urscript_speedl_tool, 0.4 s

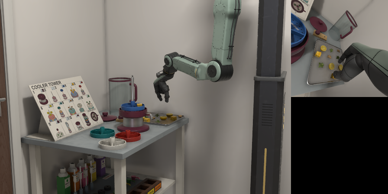R 98 407 2257, 18 98 11, -54 0 84, 21, tips 20 29 148, 20 84 150, 8 53 89, -13 48 79. Camera 548, 0 17 98, 100 1 0

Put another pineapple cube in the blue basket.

speedl(in_tool([-0.145, 0.030, 0.152, -0.18, -0.35, -0.56]), a=5)
rq_move(209)
set_thumb([0.000, 0.000, 0.000])
set_index([0.000, 0.000, 0.000])
set_middle([0.000, 0.000, 0.000])
set_ring([0.000, 0.000, 0.000])
